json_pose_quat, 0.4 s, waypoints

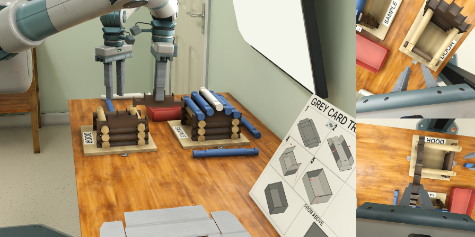R 508 -203 167, -6 -2 -100, 3 100 -2, 23. L 397 -1 118, 0 -1 -100, -77 -64 1, 40. Base. Camera 218 -1682 620, 22 92 -33, 97 -22 2
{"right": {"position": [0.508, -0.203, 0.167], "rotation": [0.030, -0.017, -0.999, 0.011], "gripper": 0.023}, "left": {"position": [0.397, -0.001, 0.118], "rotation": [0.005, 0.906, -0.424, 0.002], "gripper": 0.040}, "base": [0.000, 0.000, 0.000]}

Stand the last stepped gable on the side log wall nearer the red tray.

{"right": {"position": [0.427, -0.090, 0.149], "rotation": [0.015, -0.004, -1.000, 0.002], "gripper": 0.000}, "left": {"position": [0.397, 0.118, 0.085], "rotation": [0.001, 0.769, -0.639, 0.000]}}
